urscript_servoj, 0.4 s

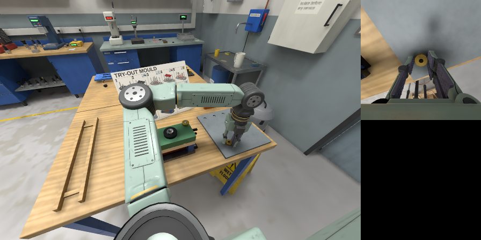R joints -4 106 85 112 73 89 -83, 490 -362 37, 0 0 -100, -42 -91 0, 32. Torso joints 620. Base. Camera 235 -28 495, 69 -24 -68, -33 -94 0
servoj([-0.0738, 1.8440, 1.4751, 1.9581, 1.2821, 1.5505, -1.4570])
rq_move(188)
set_torso([0.620])
set_base([0.000, 0.000, 0.0000])

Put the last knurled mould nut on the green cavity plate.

servoj([-0.0766, 1.8592, 1.4536, 1.9532, 1.2613, 1.5640, -1.4550])
rq_move(206)
set_base([0.000, 0.000, -0.0001])
